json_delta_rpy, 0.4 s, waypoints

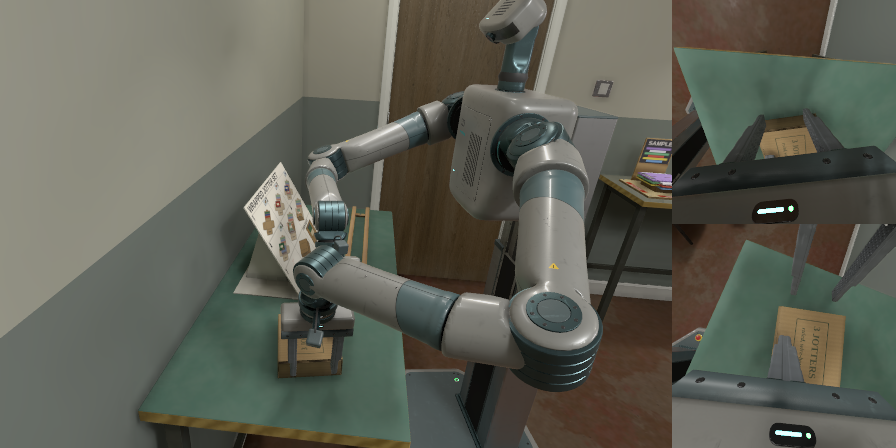R 473 255 62, -2 41 -91, 100 6 0, 0. L 513 367 63, 1 -20 -98, 100 6 0, 70. Base. Camera 540 1001 670, -8 -91 -42, -100 6 5

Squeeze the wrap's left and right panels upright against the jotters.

{"right": {"position": {"x": 3.1, "y": -11.5, "z": 14.8}, "rotation": {"roll": 0.0, "pitch": 0.1, "yaw": 0.0}}, "left": {"position": {"x": 0.8, "y": 1.1, "z": 0.1}}, "base": {"forward": 0.1, "left": 0.1, "turn_left": 0.0}}
